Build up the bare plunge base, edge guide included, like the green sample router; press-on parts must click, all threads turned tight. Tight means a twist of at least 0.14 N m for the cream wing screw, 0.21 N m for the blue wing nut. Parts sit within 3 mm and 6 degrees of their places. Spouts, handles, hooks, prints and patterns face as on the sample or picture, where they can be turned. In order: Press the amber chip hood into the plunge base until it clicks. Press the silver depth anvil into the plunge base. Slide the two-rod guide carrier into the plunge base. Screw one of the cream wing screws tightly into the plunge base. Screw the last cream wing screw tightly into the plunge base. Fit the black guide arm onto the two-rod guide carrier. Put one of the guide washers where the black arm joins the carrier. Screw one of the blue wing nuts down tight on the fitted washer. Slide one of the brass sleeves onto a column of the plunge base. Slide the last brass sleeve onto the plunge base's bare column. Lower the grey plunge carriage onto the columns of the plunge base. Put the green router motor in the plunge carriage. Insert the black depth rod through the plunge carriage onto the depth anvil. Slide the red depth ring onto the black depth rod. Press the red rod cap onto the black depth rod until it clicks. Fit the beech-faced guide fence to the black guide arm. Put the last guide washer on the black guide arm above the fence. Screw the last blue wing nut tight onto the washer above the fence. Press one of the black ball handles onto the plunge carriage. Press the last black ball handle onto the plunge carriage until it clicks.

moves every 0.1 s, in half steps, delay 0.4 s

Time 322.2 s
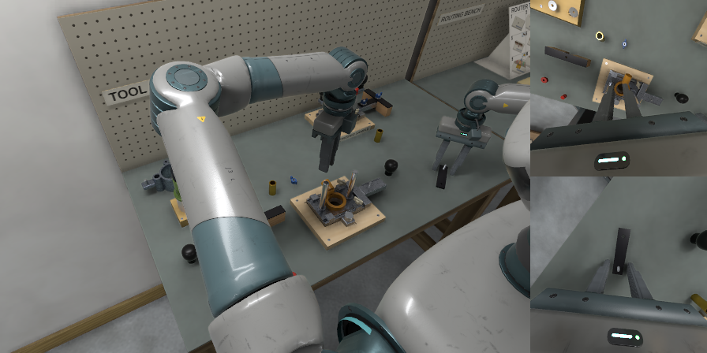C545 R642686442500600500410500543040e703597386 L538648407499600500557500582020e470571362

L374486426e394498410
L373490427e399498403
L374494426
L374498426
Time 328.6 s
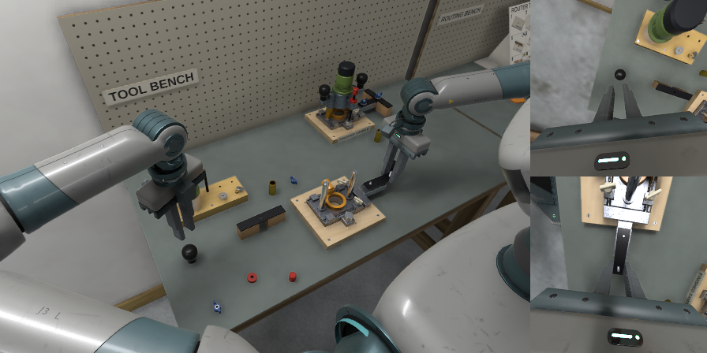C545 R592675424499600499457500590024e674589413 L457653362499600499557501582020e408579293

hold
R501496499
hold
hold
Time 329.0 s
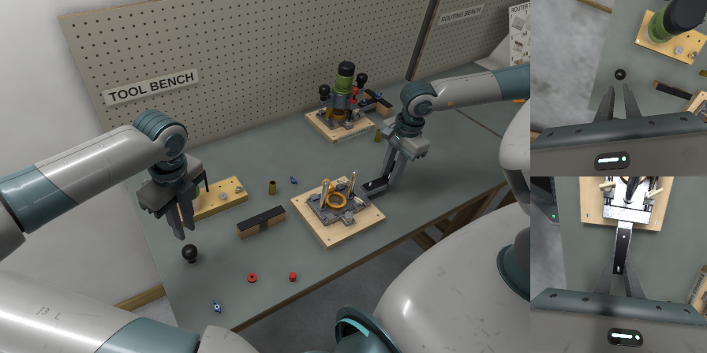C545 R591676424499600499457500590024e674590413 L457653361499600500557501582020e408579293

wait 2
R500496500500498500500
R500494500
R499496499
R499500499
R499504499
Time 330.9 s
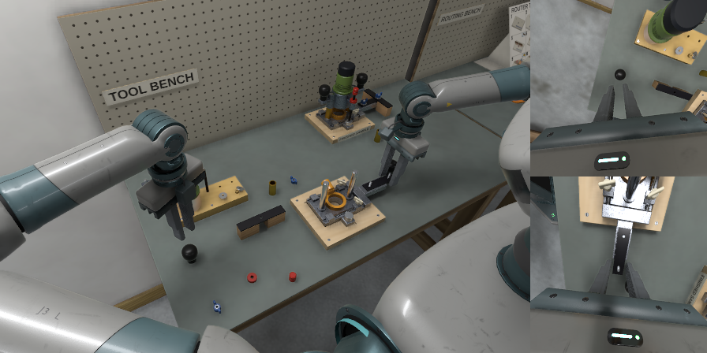C545 R591677424499600499456500590034e674590413 L457653362499600499557501582020e408579293

R489420497500498500500
R472402496
R439400493500494500500e445448526
R408412492501492499500e406444543
R382428490501490499500e382446552
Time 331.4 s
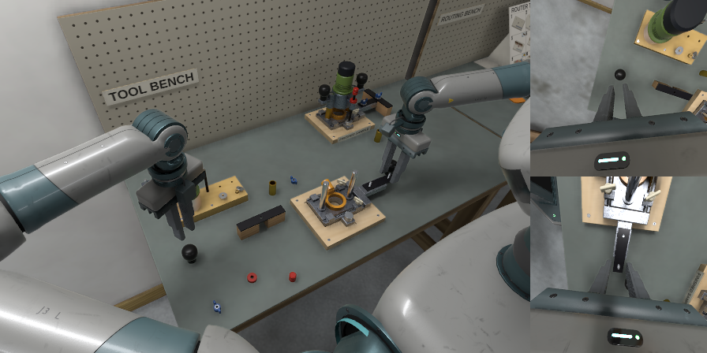C545 R591673424499600500456500590034e674589413 L457653362499600499557501582020e408579293

R369444488501488499500e368452552
R363458488500488500500e358462547
R360470488500486500500e355470541
R358478487499486501500e354478534
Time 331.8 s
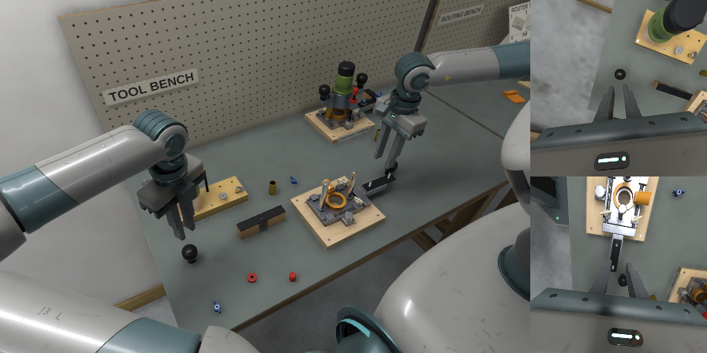C545 R579656423500600500452500588034e663579418 L457653362499600499557501582020e408579293

R356486486499486501500
R356492486501488501500
R356496486501488501500
R358502488501488501500
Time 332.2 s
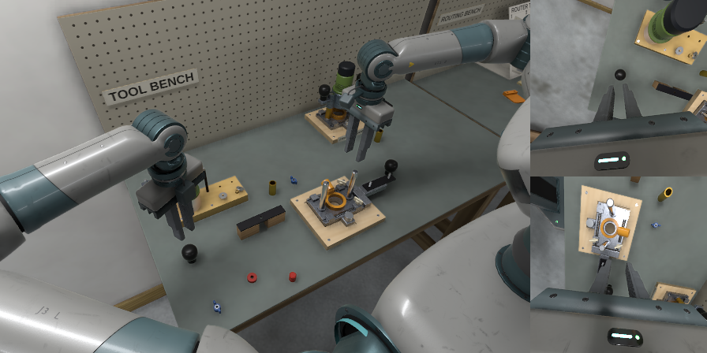C545 R556651422500600500446501584034e640573425 L457653361499600499557501582020e408579293

R358508488501486501500e356506497
R359514489501486501500e357512490
R359520489501488501500e356518483
R362528489501488501500e359528478
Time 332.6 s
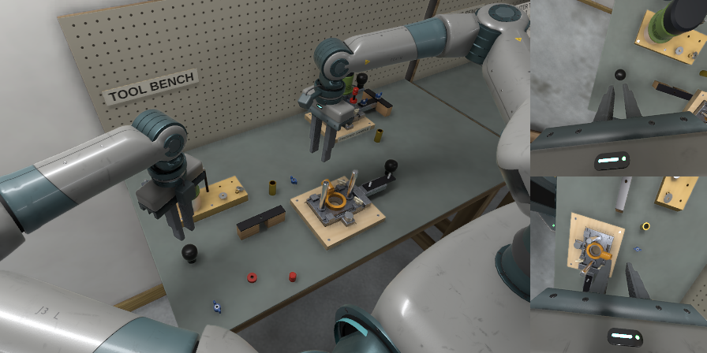C545 R532650420501600499440501580034e616573428 L457653361499600499557501582020e408579293

R363536491501488501500e364534471
R372548491501488501500
R384560493503490503500
R407568494503492503500
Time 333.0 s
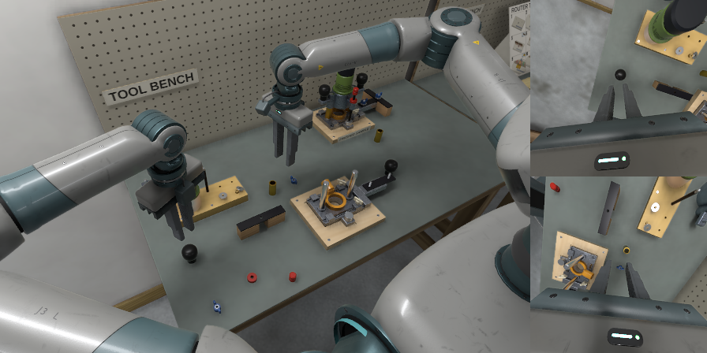C545 R509653418501600499434501576034e592575425 L457653361499600500557501582020e408579293

R434568496503494503500
R462560497
R483546499
hold
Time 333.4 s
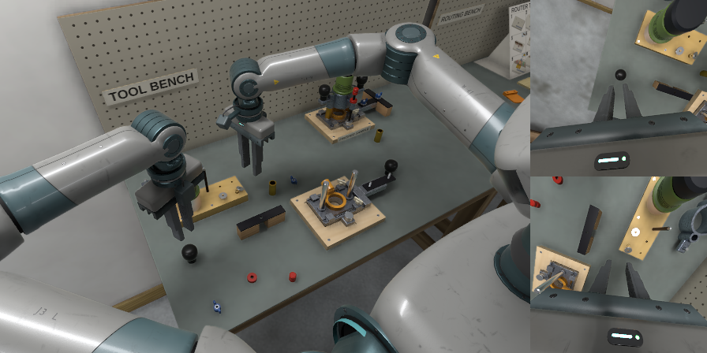C545 R490660417501600500430501572034e576579421 L457653361499600500557501582020e408579293

R500512500
hold
hold
hold
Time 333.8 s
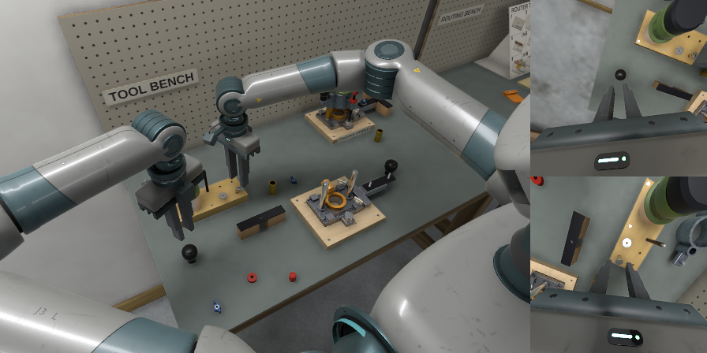C545 R483670417501600500429500570034e567587418 L457653361499600500557501582020e408579293

hold
hold
R504498499
R507496499
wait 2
R503498500
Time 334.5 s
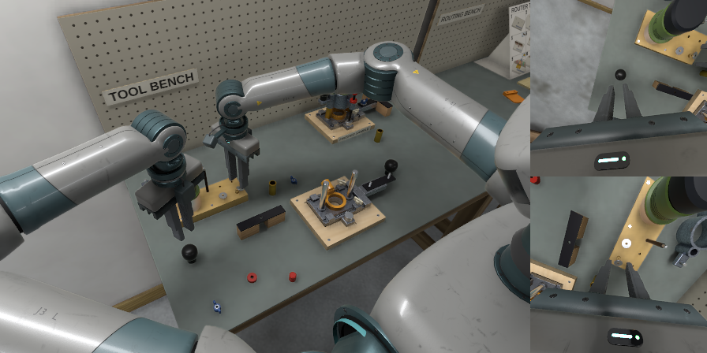C545 R483671417500600500429500570034e567588418 L457653361499600500557501582020e408579293

hold
hold
R504488499496498504500
R504476499491498508500
R503470500484498515500
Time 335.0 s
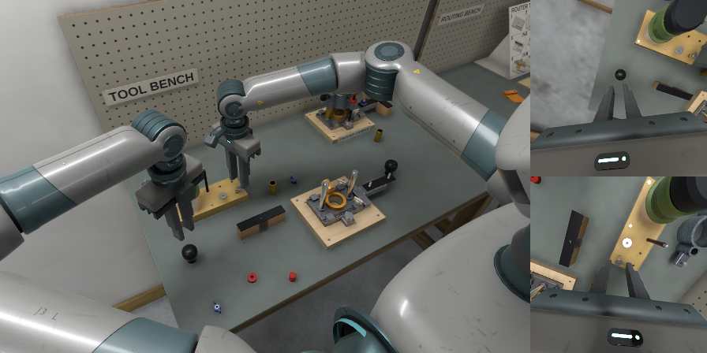C545 R484671417500600500429500570034e568588418 L457653361499600500557501582020e408579293

R503472500477496519500
R501480499471494524500
R503488500468494527500
R503494500466494531500
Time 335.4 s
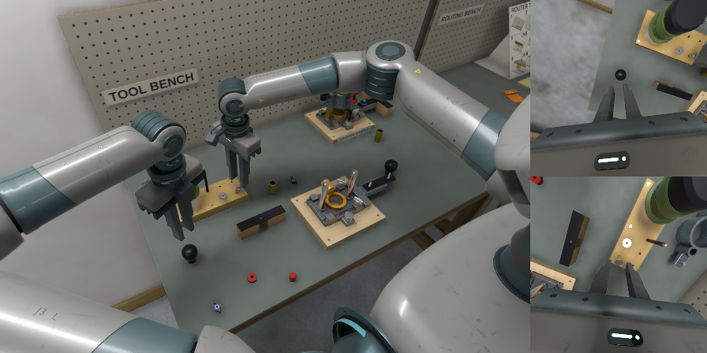C545 R483670417499600499428500570034e569588419 L457653361499600500557501582020e408579293

R503500500466496531500
R503504500471496527500
R503508500475496523500
R503512500482498519500
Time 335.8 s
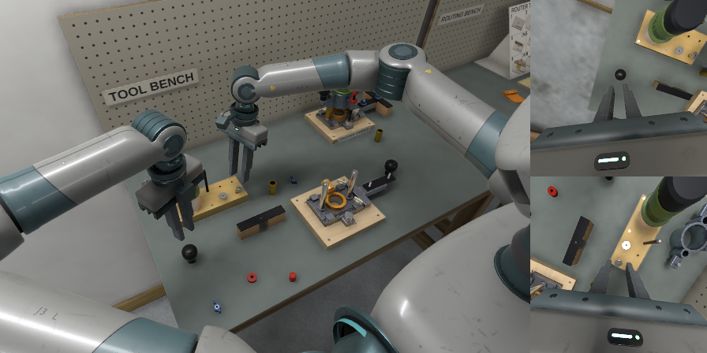C545 R484666417487598484426501568034e577591423 L457653361499600500557501582020e408579293

R501516499487498515500
R503512500
hold
R501502499
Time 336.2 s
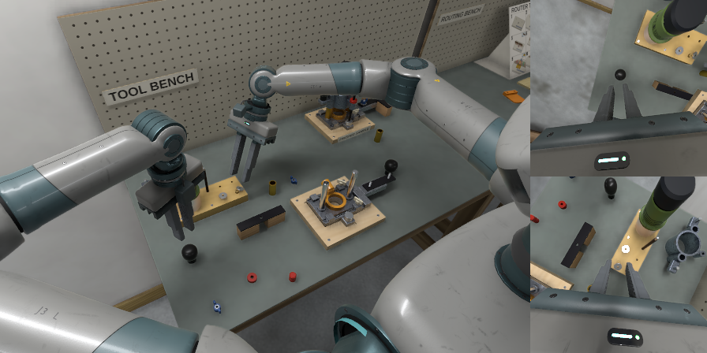C545 R484667417472590466424501565034e587603426 L457653361499600500557501582020e408579293

hold
hold
hold
hold
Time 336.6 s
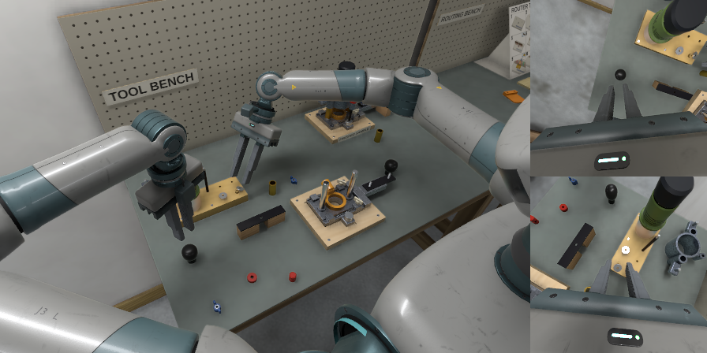C545 R484669417468586462424500565034e589606426 L457653361499600500557501582020e408579293

R503510497503502500500
R503522497
R503536497504504502500
R504542499504502502500
R504538499
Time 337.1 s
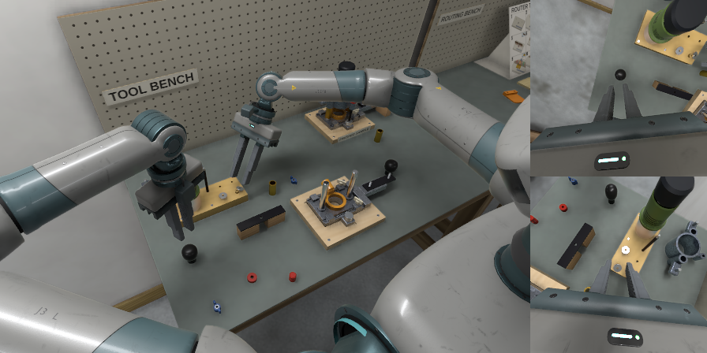C545 R483670417467587462424500565034e589606426 L457653361499600500557501582020e408579293

R504530499
hold
R501506499
hold
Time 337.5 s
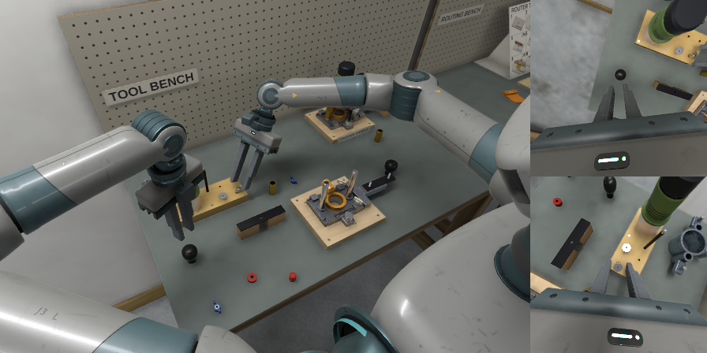C545 R484676417466587464425498566034e590609426 L457653361499600500557501582020e408579293

hold
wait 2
R501500499
hold
hold
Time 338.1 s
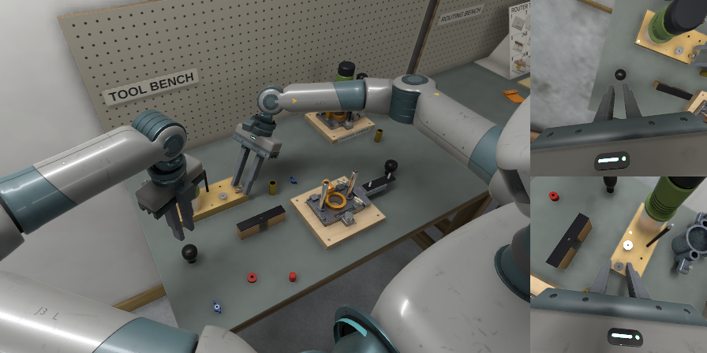C545 R484678417466587465425498566034e590610426 L457653361499600500557501582020e408579293

R500500497500500500466
hold
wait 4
R501482499
R507460499
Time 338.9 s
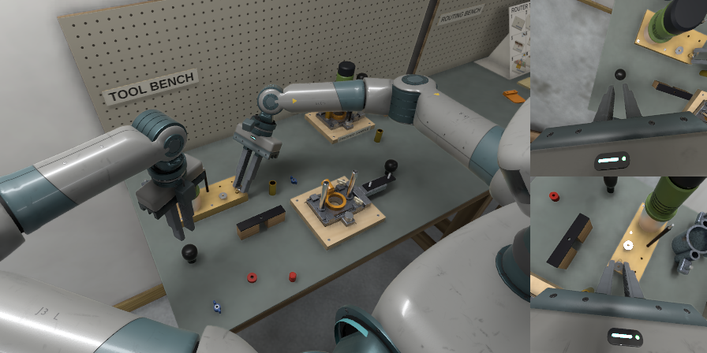C545 R484678417467587464425498566020e590610426 L457653361499600500557501582020e408579293

R521428499504498499500e514452509
R543408499506496497500e533434513
R569398498510494496500
R593402498513490493500
R613414499516488491500
R626428498517486489500
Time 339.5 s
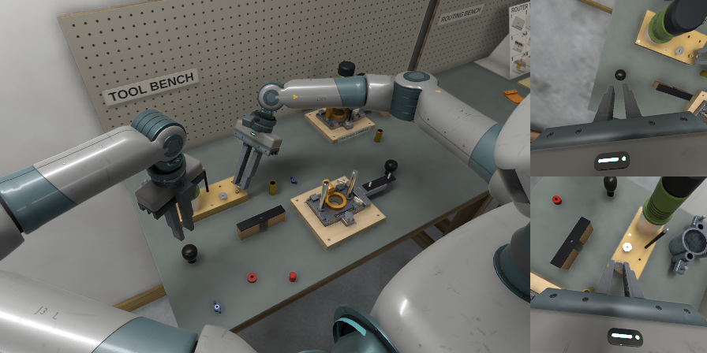C545 R485672417467588465425498566020e592604427 L457653361499600499557501582020e408579293

R635442498517484489500
R642454497517484489500
R644464497517482487500
R647474497517482487500e601462491
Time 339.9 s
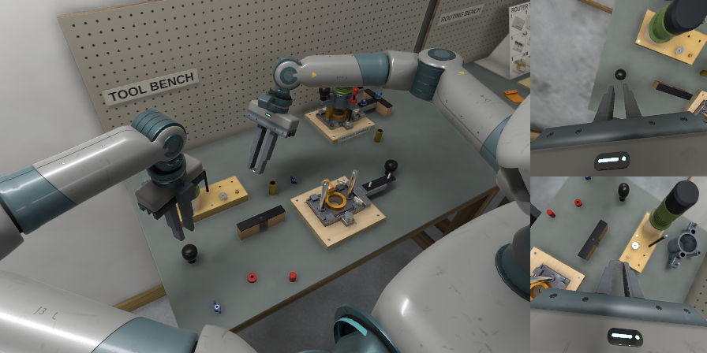C545 R499656417471591471421495562020e606592430 L457653361499600500557501582020e408579293

R647482497519482485500e602466487
R650490497519482485500
R650496497519482485500
R649504499518482484500
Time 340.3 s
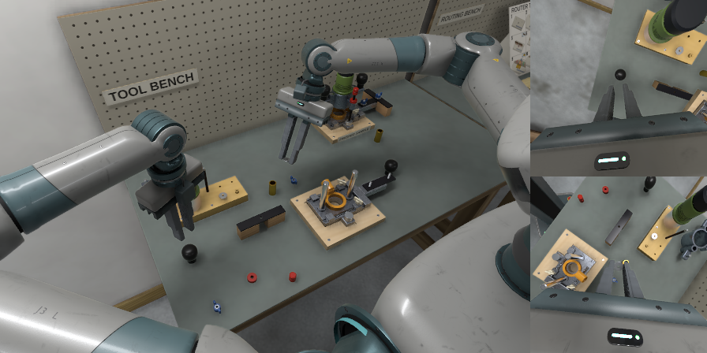C545 R522649417479595479416493554020e623585429 L457653361499600500557501582020e408579293

R647516497518482484500
R644528497518482484500
R636546497516484485500e592518470
R618564497512486486500e583526472
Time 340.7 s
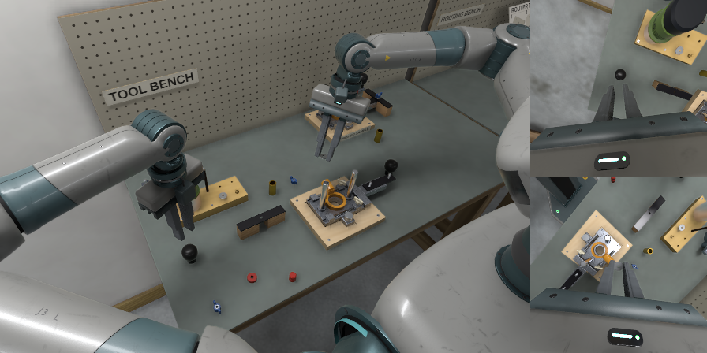C545 R543647417486598487411494546020e637582427 L457653361499600500557501582020e408579293

R582578497507490490500e549534482
R544586497e521540494
R517576498
R506560497
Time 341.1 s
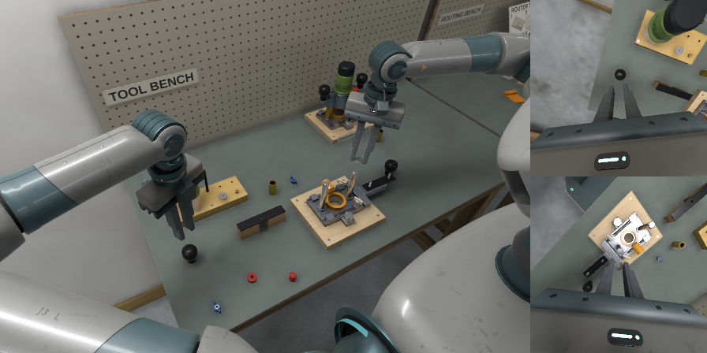C545 R568653416496600497406497535020e658584421 L457653361499600500557501582020e408579293

R503536497
hold
hold
hold
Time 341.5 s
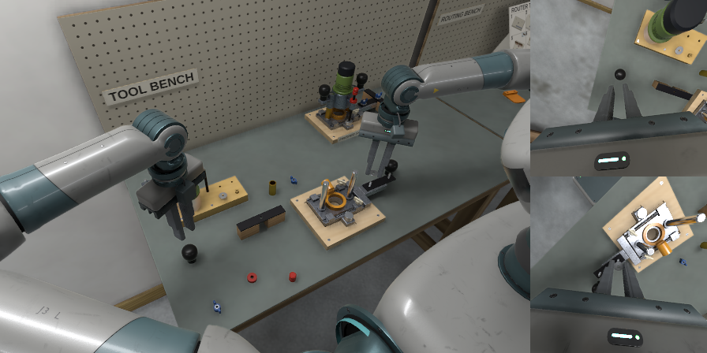C545 R576666416500600499405500532020e661590420 L457653362499600499557501582020e408579293

hold
hold
hold
R497498497
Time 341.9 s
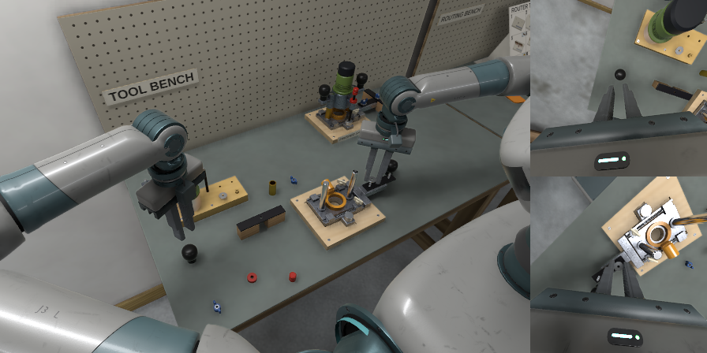C545 R576669416499600499405500532020e661591420 L457653361499600500557501582020e408579293

hold
hold
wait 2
R501500499
R501504499
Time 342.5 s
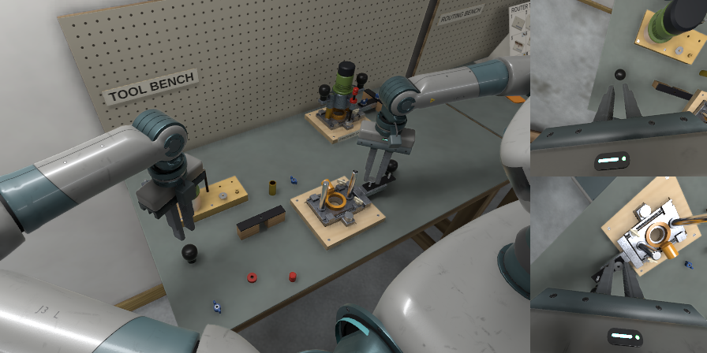C545 R576669416499600499405500532020e661591420 L457653361499600499557501582020e408579293

R503510500
R503512500
R501514499
R501512499
R501514499
R501514499
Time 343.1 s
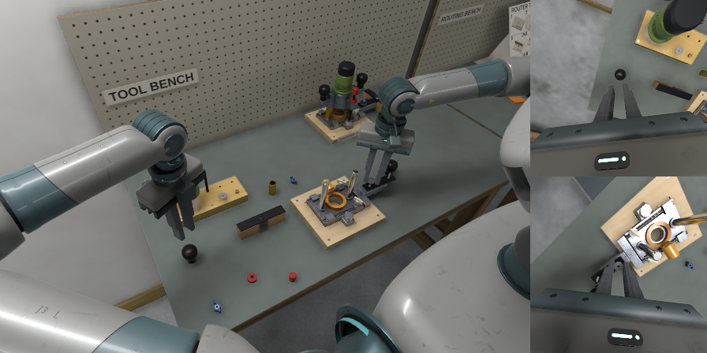C545 R576671416499600499405500532020e661592420 L457653361499600500557501582020e408579293

R500514497
R500512497
R500512497
hold
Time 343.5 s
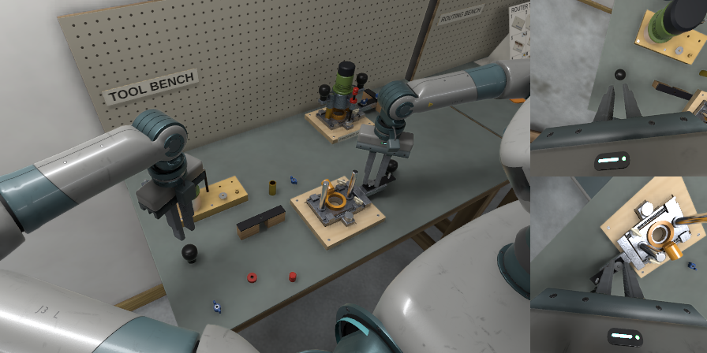C545 R576673417500600499405500532020e661593420 L457653361499600500557501582020e408579293

R501504499
hold
R501500499
hold
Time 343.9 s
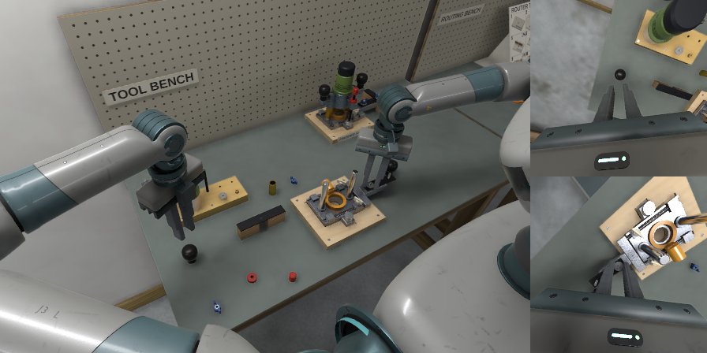C545 R576675416500600499405500532020e660595421 L457653361499600499557501582020e408579293

hold
R501500499499500499512
hold
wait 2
R499494499
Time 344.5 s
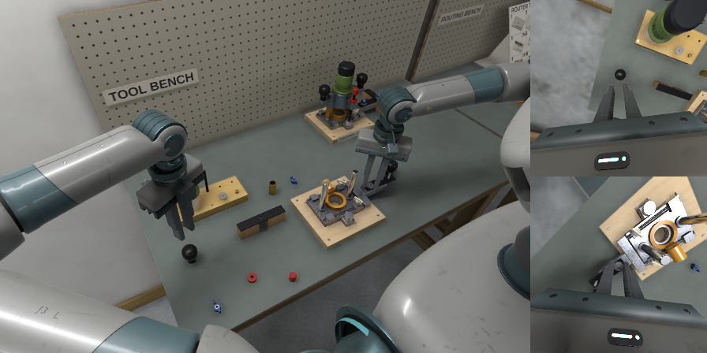C545 R576676416499600499405500532020e661595421 L457653361499600500557501582020e408579293

R496480498
R486462502501496501500
R463444507501488501500
R436440516501478501500e440466523
R407446523500470500500e405468533
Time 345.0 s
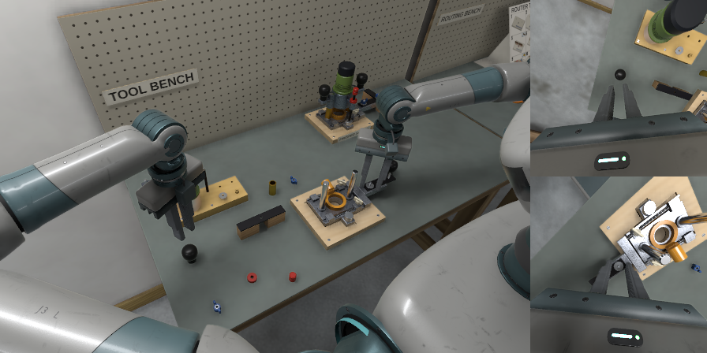C545 R576676416500600499405500532032e660595421 L457653361499600499557501582020e408579293

R388460530500462500500e383472535
R377474532501460499500
R374486532503458500500
R374498532503458500500
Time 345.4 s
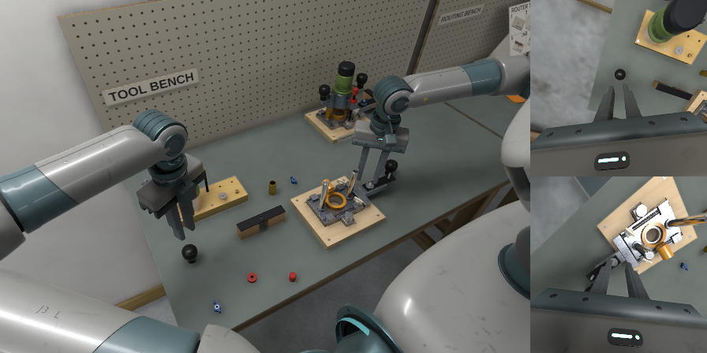C545 R570667418499600499403499525032e652590424 L457653361499600500557501582020e408579293

R376510531501458501500
R380524532501460501500
R390538528501464501500
R413548524503470500500
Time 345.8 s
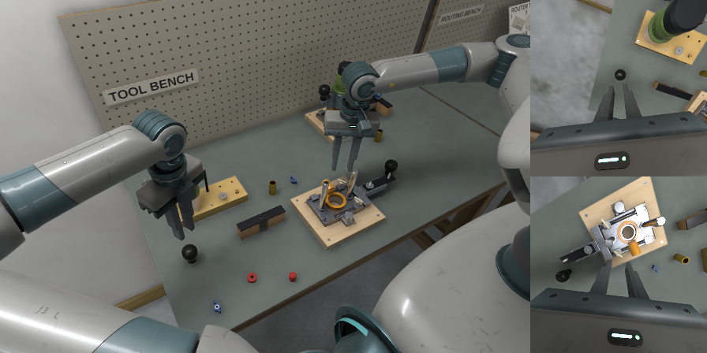C545 R552664423500600499400500505032e637587428 L457653362499600499557501582020e408579293

R436552516503478500500
R463548510501486501500
R480538505
R494524503
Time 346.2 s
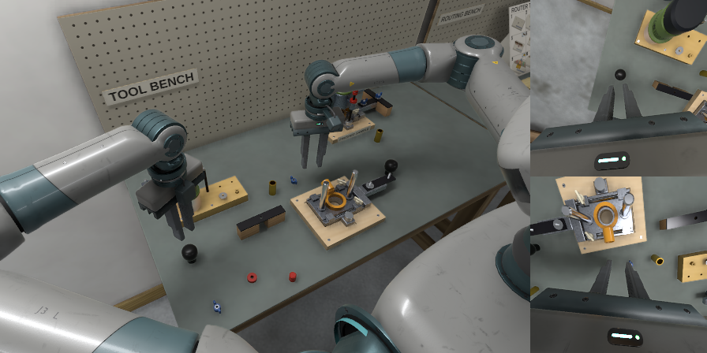C545 R532667428501600499402501483032e617590430 L457653361499600500557501582020e408579293

R500510500501498501500
hold
hold
hold
